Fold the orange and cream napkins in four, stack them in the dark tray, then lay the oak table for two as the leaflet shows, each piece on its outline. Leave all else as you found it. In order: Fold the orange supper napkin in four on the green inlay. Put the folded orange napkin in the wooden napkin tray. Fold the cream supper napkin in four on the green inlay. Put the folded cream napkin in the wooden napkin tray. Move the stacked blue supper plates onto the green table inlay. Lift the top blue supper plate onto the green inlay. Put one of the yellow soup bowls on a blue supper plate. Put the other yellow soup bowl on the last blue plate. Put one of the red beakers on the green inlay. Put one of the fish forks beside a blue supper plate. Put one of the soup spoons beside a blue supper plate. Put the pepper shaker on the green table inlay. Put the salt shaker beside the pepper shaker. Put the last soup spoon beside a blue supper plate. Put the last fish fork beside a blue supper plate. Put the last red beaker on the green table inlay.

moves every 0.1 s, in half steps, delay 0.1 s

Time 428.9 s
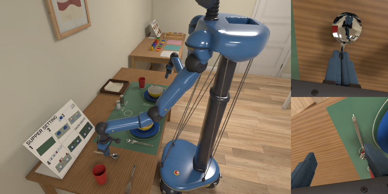C535 R557708648482597516454506412092e588680567 L434732425500600500466500406006e511665442

L510478559500532500500
L511480561500534500500
L511480563500534500500
L511484563501532498500
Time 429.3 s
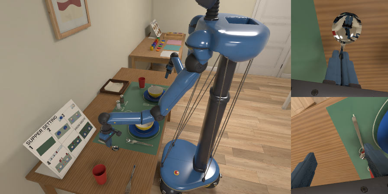C535 R557708648482597516454506412092e588680567 L436727436500600499447499415006e515668448

L511486561501532498500
L512486559500534500500
L513488556500534500500
L515488554500534500500
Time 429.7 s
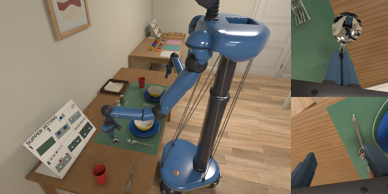C535 R557708648482597516454506412092e588680567 L438723452500600500425500434006e518670453

L514488552500534500500
L516488550502532499500
L515488548502532499500
L515488546500534500500
